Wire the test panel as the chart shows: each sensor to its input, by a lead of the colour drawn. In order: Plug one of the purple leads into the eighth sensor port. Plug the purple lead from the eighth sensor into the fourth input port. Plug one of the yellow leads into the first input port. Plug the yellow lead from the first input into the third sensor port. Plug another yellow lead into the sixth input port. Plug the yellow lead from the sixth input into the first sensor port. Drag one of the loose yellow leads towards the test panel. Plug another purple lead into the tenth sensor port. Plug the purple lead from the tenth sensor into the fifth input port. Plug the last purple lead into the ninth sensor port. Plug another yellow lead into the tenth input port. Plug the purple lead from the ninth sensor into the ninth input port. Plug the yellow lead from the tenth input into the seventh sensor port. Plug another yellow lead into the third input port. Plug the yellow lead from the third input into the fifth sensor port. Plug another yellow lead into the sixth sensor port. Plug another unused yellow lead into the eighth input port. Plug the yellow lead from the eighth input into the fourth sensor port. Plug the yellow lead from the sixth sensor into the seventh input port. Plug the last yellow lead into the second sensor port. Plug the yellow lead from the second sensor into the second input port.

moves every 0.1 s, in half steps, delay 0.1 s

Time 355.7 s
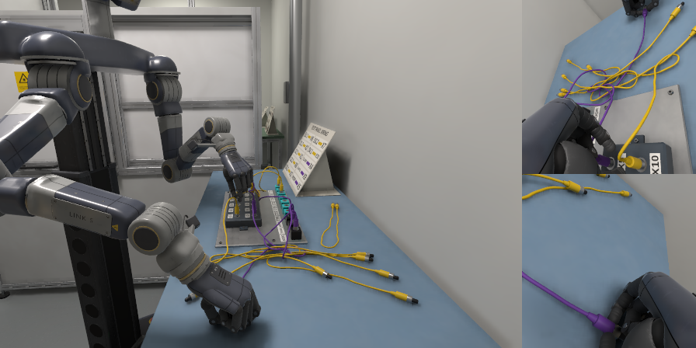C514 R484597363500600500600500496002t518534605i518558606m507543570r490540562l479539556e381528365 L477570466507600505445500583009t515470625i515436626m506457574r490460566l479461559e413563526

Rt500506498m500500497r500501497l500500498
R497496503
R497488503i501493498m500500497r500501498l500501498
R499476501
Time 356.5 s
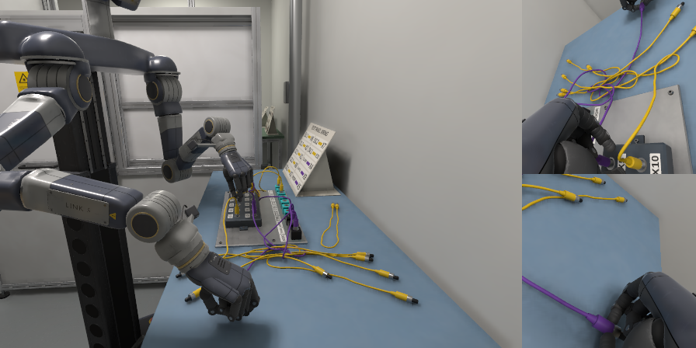C514 R483591363500600500600500496002t517534606i518558607m507544564r490541557l479541552e380526363 L477570466507600505445500583009t515470625i515436626m506457574r490460566l479461559e413563526

Rm500501499r499501499
R499498501
hold
hold
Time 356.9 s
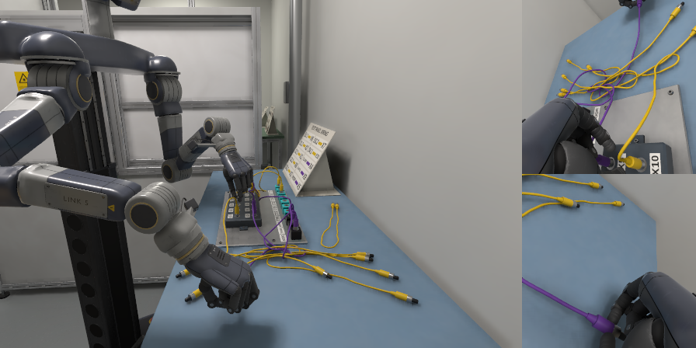C514 R483588363500600500600500496002t517534606i518558607m507545562r490542556l478541551e380525363 L477570466507600505445500583009t515470625i515436626m506457574r490460566l479461559e413563526

hold
R499484504t501509496i502491495r500501500 L498486496500502497500t501502500i500498500
R499468507t502513494i503488493m500500501e499484492 L496470486501506496500
R497452519507496493500e488484492 L494458471505518486500t500502500
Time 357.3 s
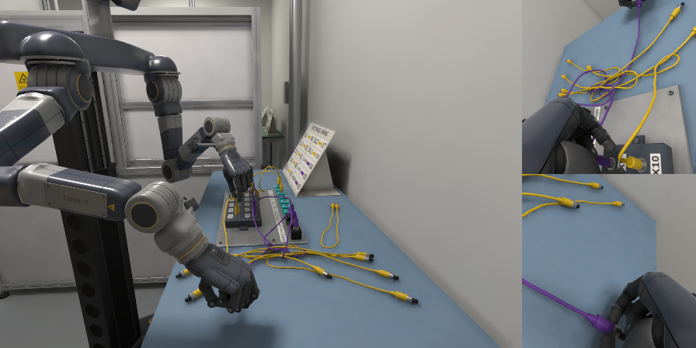C514 R483587363500600500600500496002t517534606i518558607m507545562r490542556l478541551e380525362 L477569466508600505445500584010t515471625i515435626m506457574r490460566l479461559e413563526

R495442533516490485500t502513494i500487493 L492452455506530476500
R496440544528482477500 L488450447505540467500
R493446553538478472500m500500499 L487454446503544463500
R494452558543476469500 L488458447499546462500
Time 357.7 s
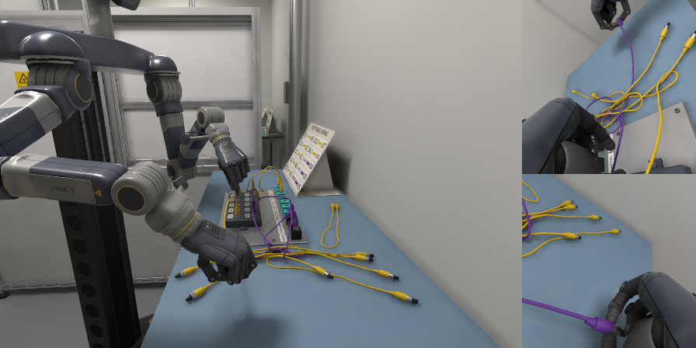C514 R483576370510599513599490503001t517535606i518558608m507545563r490543556l478541551e375524363 L476559456526597505464505593012t515473625i516434626m506457574r490460566l479461559e419562521

R497460561546474469500 L490462448495548461500
R498466562549474469500 L493464448490550459500
R500470567551474473500 L493468448489550461500
R500474569550474477500e526544537 L494472447485548463500
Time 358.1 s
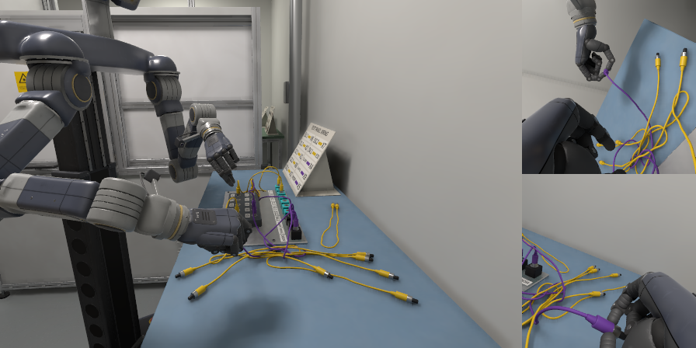C514 R483566384526584548592464513001t517535606i518558608m507545562r490543556l478541551e372537372 L475550443552584488503512599012t515473625i516434626m506457574r490460566l479461559e421562521

R500480572547476480500e527536532 L497476446481546464500
R500482572540480485500e526532531 L500480446480544469500
R500486572531484490500e519526530 L503486449481538473500
R500490567519490493500e509520526 L504496453485528481500
